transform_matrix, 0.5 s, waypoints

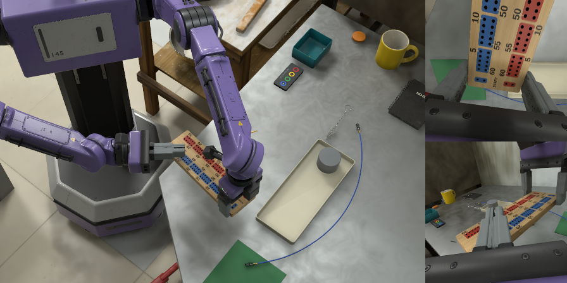R 511 196 175, 20 98 0, 98 -20 1, 1. L 654 306 139, 0 0 -100, -48 88 0, 80. Camera 1282 78 1485, -51 13 -85, 24 97 1
right matrix: -0.005 0.980 0.198 0.511 0.002 -0.198 0.980 0.196 1.000 0.005 -0.001 0.175; gripper: 0.001
left matrix: -0.879 -0.477 0.003 0.654 -0.477 0.879 -0.002 0.306 -0.001 -0.003 -1.000 0.139; gripper: 0.080

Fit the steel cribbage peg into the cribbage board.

right matrix: -0.005 0.980 0.199 0.511 0.002 -0.199 0.980 0.196 1.000 0.006 -0.001 0.168; gripper: 0.000
left matrix: -0.879 -0.477 -0.002 0.653 -0.477 0.879 -0.005 0.306 0.004 -0.003 -1.000 0.140; gripper: 0.069
